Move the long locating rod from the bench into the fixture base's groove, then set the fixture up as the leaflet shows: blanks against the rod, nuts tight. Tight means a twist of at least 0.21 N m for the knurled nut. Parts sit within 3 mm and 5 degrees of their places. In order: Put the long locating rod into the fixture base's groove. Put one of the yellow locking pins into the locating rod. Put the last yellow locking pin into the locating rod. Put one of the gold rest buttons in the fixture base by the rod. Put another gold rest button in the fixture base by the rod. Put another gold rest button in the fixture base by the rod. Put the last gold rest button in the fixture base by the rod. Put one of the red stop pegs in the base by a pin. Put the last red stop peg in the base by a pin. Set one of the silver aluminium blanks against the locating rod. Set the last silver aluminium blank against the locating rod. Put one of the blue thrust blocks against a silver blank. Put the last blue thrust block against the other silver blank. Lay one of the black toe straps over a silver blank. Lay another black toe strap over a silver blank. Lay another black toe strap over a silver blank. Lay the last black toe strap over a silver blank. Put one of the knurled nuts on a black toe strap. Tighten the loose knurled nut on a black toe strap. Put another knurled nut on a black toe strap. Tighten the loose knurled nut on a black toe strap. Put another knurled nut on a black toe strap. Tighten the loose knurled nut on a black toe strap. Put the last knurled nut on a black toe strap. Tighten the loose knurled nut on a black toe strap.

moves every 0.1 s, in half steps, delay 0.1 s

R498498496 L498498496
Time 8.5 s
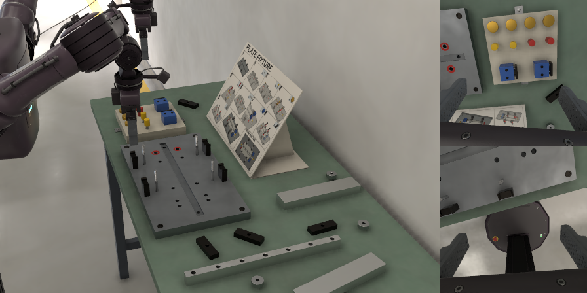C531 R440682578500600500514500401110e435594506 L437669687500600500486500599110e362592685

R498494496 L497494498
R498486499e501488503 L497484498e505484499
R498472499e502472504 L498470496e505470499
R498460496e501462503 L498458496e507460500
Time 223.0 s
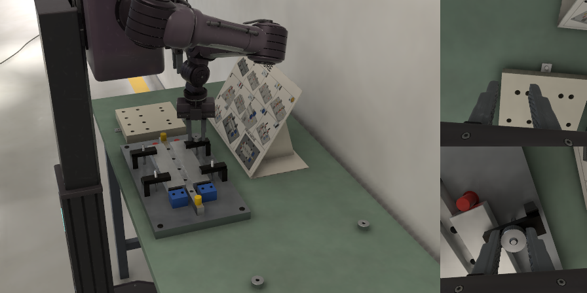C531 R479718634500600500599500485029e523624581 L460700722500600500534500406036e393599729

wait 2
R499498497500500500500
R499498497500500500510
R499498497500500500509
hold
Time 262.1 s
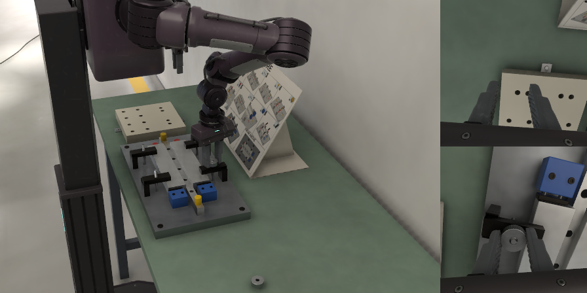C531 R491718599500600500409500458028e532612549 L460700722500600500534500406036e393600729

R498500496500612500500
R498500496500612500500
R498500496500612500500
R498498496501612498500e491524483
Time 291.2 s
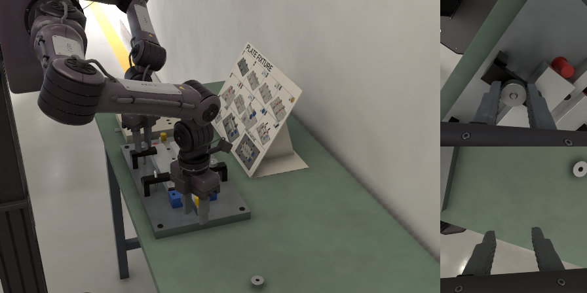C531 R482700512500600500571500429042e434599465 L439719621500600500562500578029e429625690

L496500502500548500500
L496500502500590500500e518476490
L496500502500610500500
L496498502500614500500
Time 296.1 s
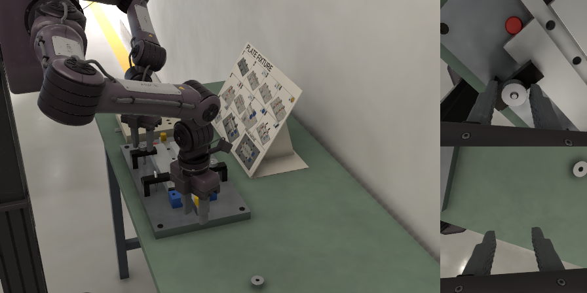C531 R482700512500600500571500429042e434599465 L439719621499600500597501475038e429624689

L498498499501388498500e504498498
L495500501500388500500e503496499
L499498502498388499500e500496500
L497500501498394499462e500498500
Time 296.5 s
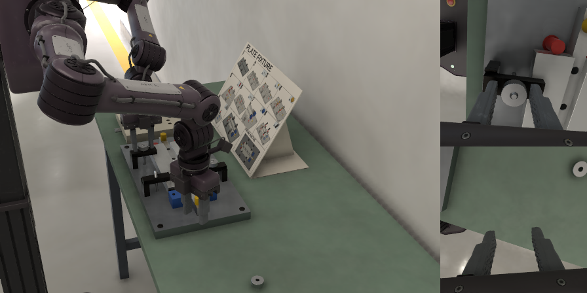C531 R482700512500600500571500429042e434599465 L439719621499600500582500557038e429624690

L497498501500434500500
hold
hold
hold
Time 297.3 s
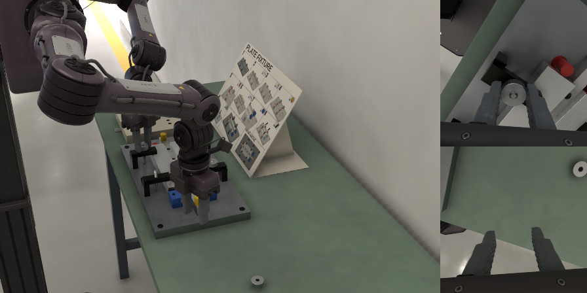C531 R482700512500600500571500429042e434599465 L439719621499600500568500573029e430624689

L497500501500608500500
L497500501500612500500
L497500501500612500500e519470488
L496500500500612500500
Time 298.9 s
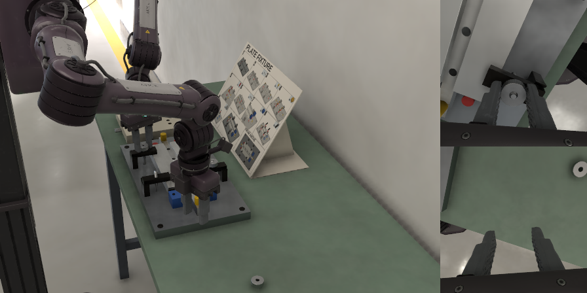C531 R482700512500600500571500429042e434599465 L439719621500600499411500454029e441603680

L495498504503614499500e503498499
L495498504501614498500e496506502
L495498504500612500500e499498497
L495498504500604500500
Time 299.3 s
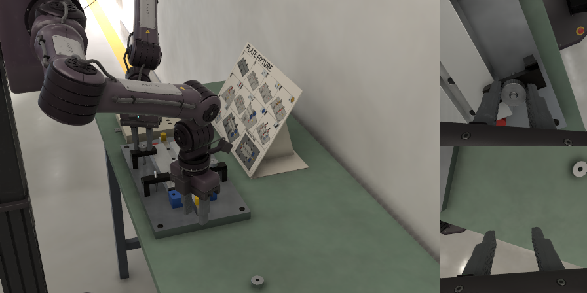C531 R482700512500600500571500429042e434599465 L439719621500600499404500527029e441603680

L496498502501566498500
hold
hold
L496498502500500500500
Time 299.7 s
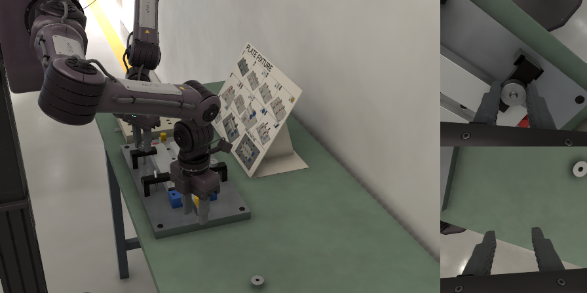C531 R482700512500600500571500429042e434599465 L439719621500600499422500563029e442600678

hold
hold
L496498502500498500510
L496498502500498500509
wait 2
L499498502500492500500
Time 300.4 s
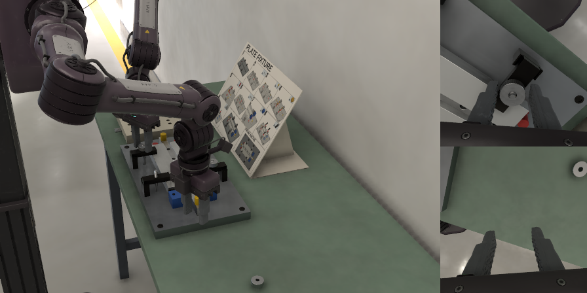C531 R482700512500600500571500429042e434599465 L439719621500600499422500563039e442600678

L499500502500452500500
L500500500500410500500
L499500502500390500500
L498498503501388498500
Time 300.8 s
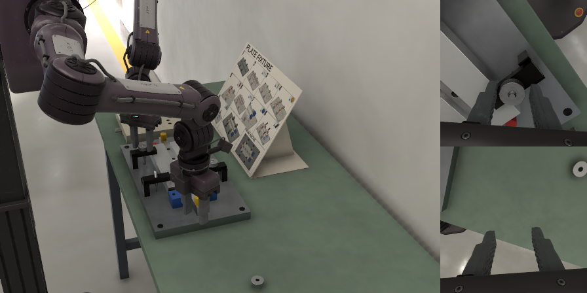C531 R482700512500600500571500429042e434599465 L439719621500600500402500522038e440606682

L496500502501388498500
L497500501500388500500
L497500501498386499500
L497498501498388499500e486524512
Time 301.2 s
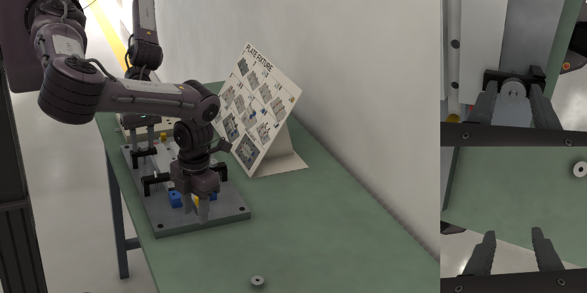C531 R482700512500600500571500429042e434599465 L439719621500600500420500440038e435614686

L497498501500388500500
L497500501500388500500
L496500502500388500500
L499500502500388500500
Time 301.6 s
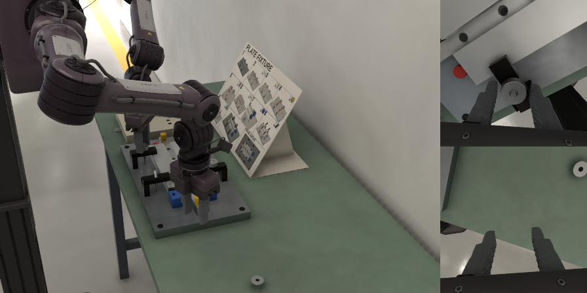C531 R482700512500600500571500429042e434599465 L439719621500600500492500400038e432620689

L499500502500388500500
L497500501501386498500e489522503
L496498500500386500500e502502497
L497498501500388500500
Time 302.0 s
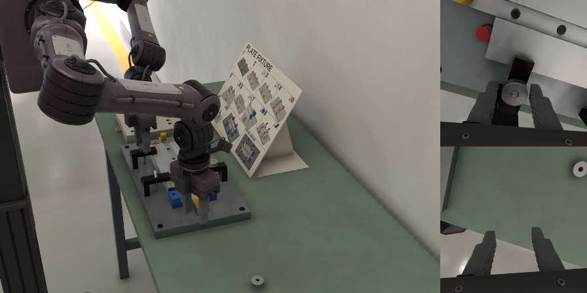C531 R482700512500600500571500429042e434599465 L439719621500600500571500429038e430624689

L499500502500388500500e504496498
L496500502500386500500e504496498
L497498501500388500500e501500498
L497498501500388500500e500500500
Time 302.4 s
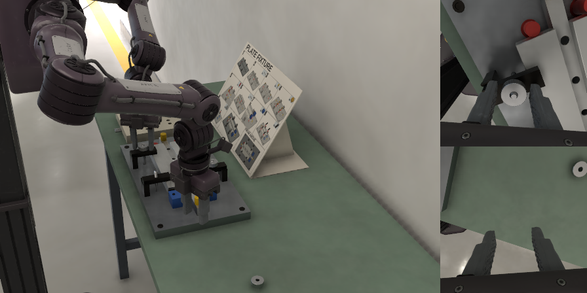C531 R482700512500600500571500429042e434599465 L439719621500600500600500496038e430624689

L497500501500388500500e497504501
L497500501500394500462e503498499
L497500501500434500500
hold
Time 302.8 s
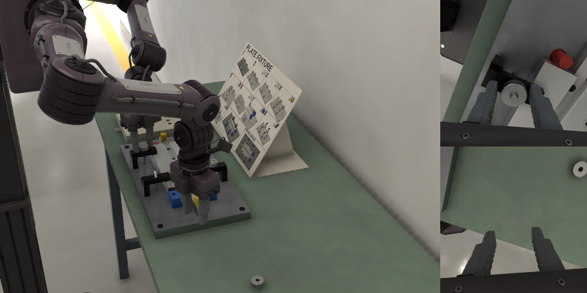C531 R482700512500600500571500429042e434599465 L439719621499600500570500572038e430624689

hold
hold
hold
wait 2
L497498501498546499500e509484496
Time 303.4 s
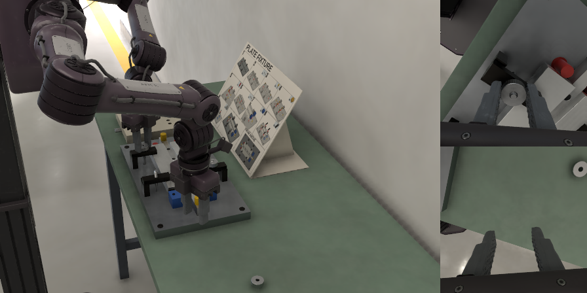C531 R482700512500600500571500429042e434599465 L439719621499600500563500578029e430624689

L497498501500592500500
L497498501500606500500
L497498501500606500500e518470490
L497498501500608500500
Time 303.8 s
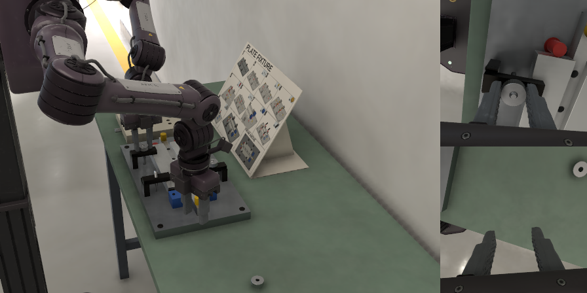C531 R482700512500600500571500429042e434599465 L439719621500600500597500525029e433618688

L496498500500610500500
L495498501500610500500e517470487
L495498501500608500500
L495498501500608500500
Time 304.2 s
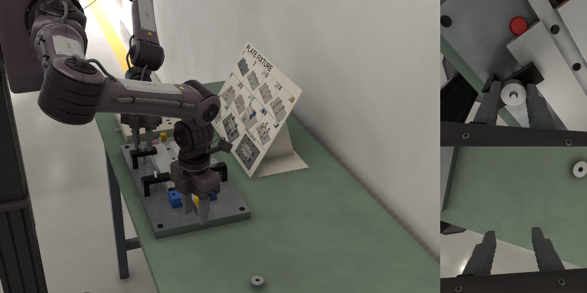C531 R482700512500600500571500429042e434599465 L439719621500600500584500445029e437612685

L495498501500608500500e519464481
L495498501500608500500
L495498501500610500500
L495498501501610498500
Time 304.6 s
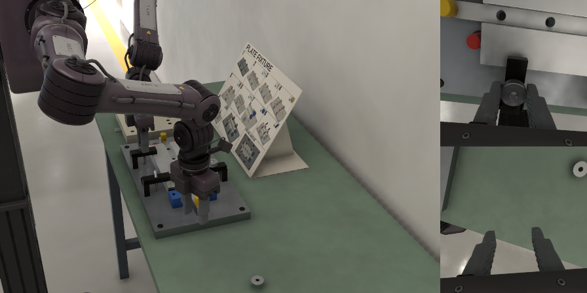C531 R482700512500600500571500429042e434599465 L440719621500600500517500401029e440605681

L495498501501608498500e506488490
L493498503502608501500e499504502
L493498503502608501500e501500498
L493498503502608501500e500502500
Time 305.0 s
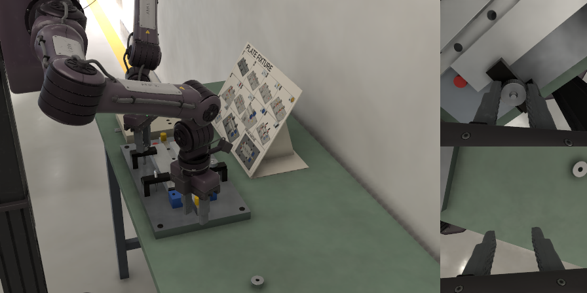C531 R482700512500600500571500429042e434600465 L440719621501600499439500421029e441603680

L495498504502610501500e500500500
L495498504503610499500e502500501
L495498504501608498500e503492495
L495498504500608500500e501494498
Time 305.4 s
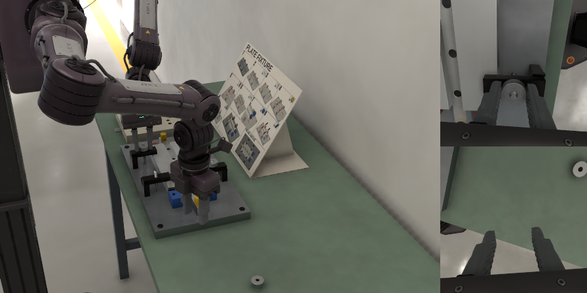C531 R482700512500600500571500429042e434599465 L439719621500600499402500481029e441603680

L495498504503608499500e501502498
L495498504503610499500e504498498
L495498501500602500500
L495498501500562500500
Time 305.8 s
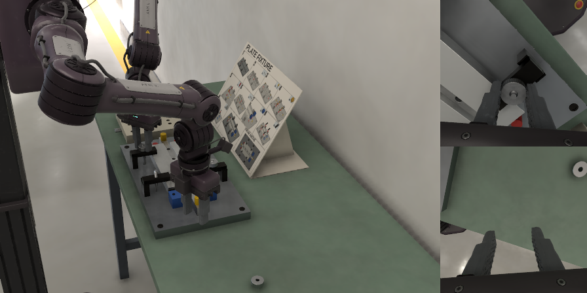C531 R482700512500600500571500429042e434599465 L439719621500600499425500567027e442601679

L495498501500522500500
hold
hold
L495498501500530500500
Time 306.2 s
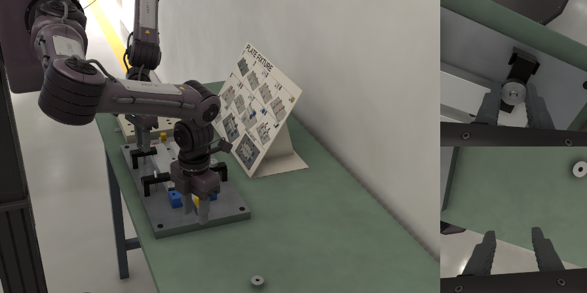C531 R482700512500600500571500429042e434599465 L439719621500600499438500579027e442601678

L495498501500554500500
L495498501500542500500
hold
hold
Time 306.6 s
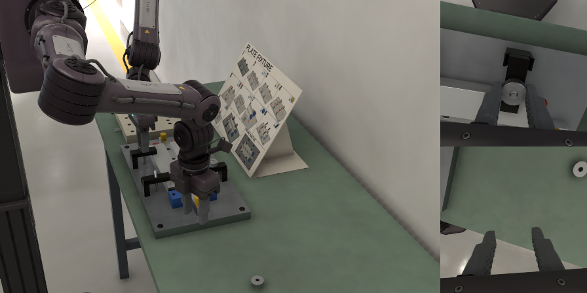C531 R482700512500600500571500429042e434599465 L439719621500600499460501592027e443598676

hold
L496498502500502500515
hold
hold
hold
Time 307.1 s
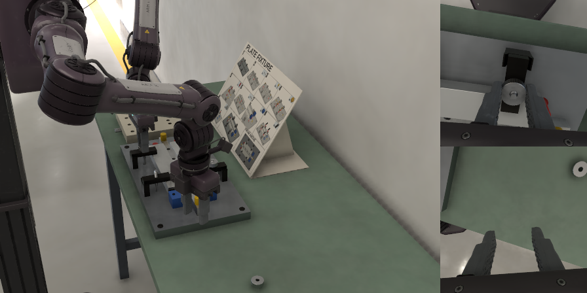C531 R482700512500600500571500429042e434599465 L439719621500600499461500592035e443598676

hold
hold
R503500499500488500506 L497490501
R508504498500468500500 L495476504
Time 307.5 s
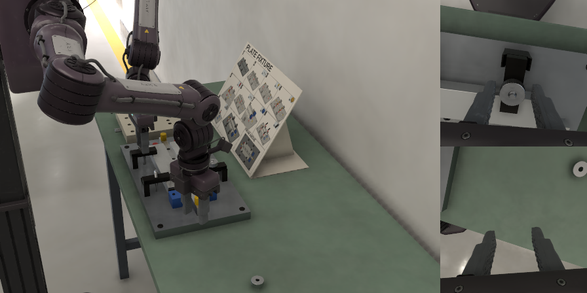C531 R482700512500600500571500429042e434599465 L439719621500600499461501592042e443598676

R515510495500444500500 L493466515500484500500
R521516492500422500500 L490464529500456500500
R526518492498410499500 L486470543500432500500
R528518491499406497500 L483482552500416500500
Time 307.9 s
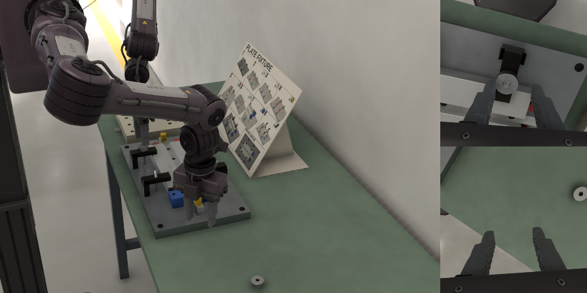C531 R486703510499600500596501471048e438600467 L438711625500600499442500581042e438594685

R527518490500406500500 L481490559500410500500e442526577
R527516490500404500500 L480492560500408500500e431532580
R527516490501404498500 L480492560500406500500e421536578
R526518488499406497500 L480492560500408500500e419526561
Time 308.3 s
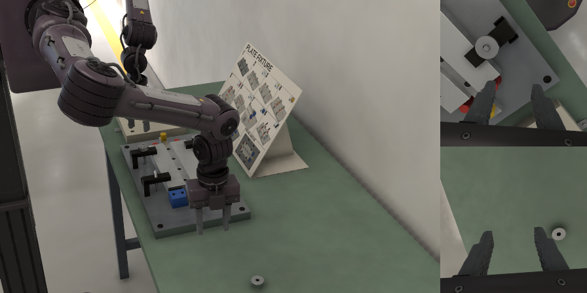C531 R492706509499600500594501533048e442601468 L435709636500600499406500534042e428598698

R526520488498406499500 L480492560500408500500
R529518490500404500500 L481492559501408498500
R528518491500404500500 L480492560500408500500
R528518491501404498500 L480492560500408500500
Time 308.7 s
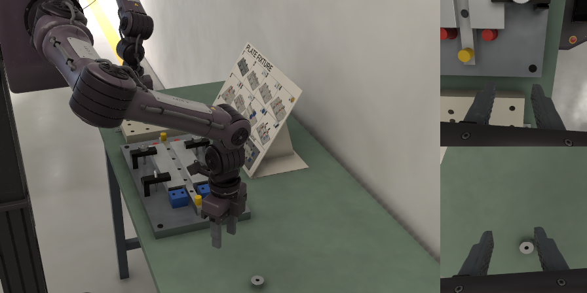C531 R499711506499600500549500587048e446604470 L431708649501600500407500464042e410601710

R527518490501406498500 L481492559500408500500e415510529
R527516490499406497500 L478492559500408500500
R528516489499404497500 L480492560500408500500
R528518489500404500500 L480492560500408500500
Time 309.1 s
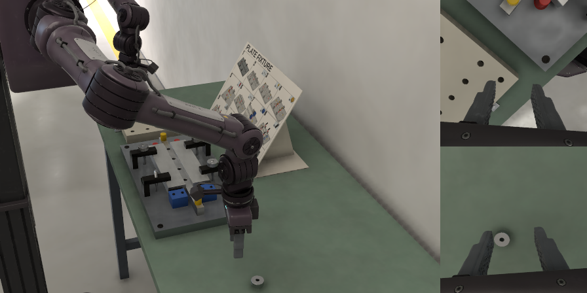C531 R506715504500600500479500598048e451606473 L427706662500600500452500412042e390602717

R528518489500406500500e530506520 L481492559500408500500
R528518491500406500500e529502522 L481492559500406500500
R528518491501404498500e531506523 L481490559500408500500
R527520490501404498500 L480492560500408500500
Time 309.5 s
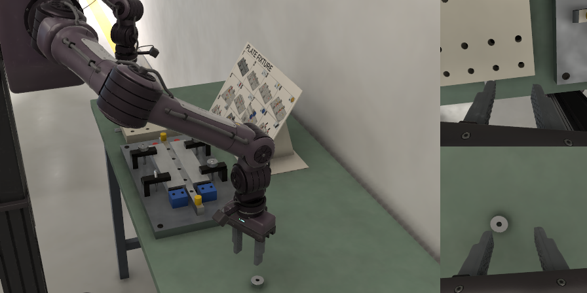C531 R513720501500600501415499552048e458608478 L423704677500600500530500405042e369602718

R520520491498422499500 L480492560502408501500
R512522496498456499500 L479492558502408501500
R505520496500480500500 L481492559500408500500
R501510498 L481492559500408500500
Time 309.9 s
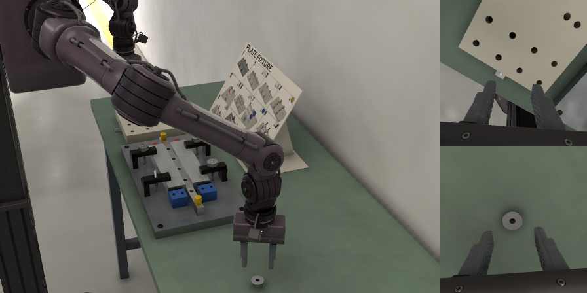C531 R517725500500600500400500508048e461609481 L420702688500600500580500440042e360601717

L479490558500408500500
L481490559501408498500
L483492552500418500500
L485494540500436500500e486504492
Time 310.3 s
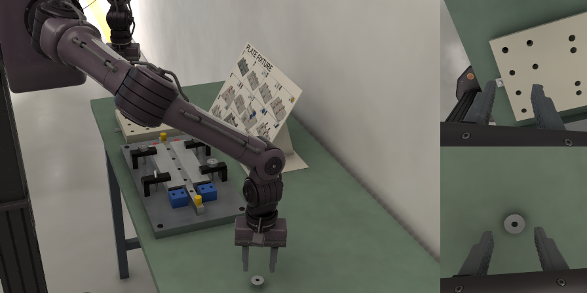C531 R518726499500600500400500505048e462610482 L416700703500600500599500514042e349601714

L492496525502458501500e493506496
L496498511e498504499
L498498503500496500500
L498500499500500500500
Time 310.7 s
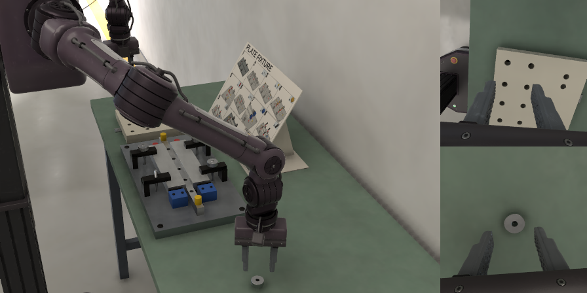C531 R518726499500600500400500506048e462610482 L414700707500600500592500539042e347602713

hold
hold
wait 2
L498500496
hold
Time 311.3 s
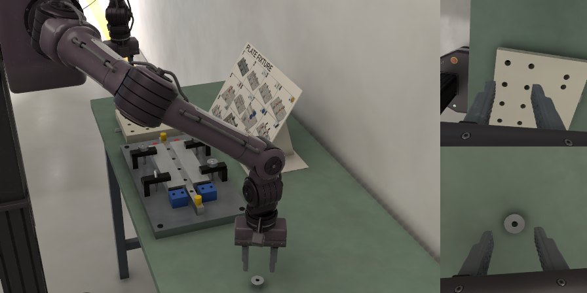C531 R518726499500600500400500506048e462610482 L414700707499600500592500539042e347602713

L498498499
hold
R497500501
R496510500 L497500501
